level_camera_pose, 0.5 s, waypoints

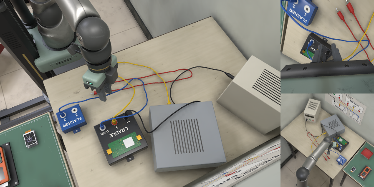R -101 645 305, 2 97 -24, 41 21 88, 23. Base. Camera 757, 1 90 43, 100 -1 0
R475661326502597476541521588023 B500500500

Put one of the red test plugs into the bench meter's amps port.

R477661336457589488504516599023
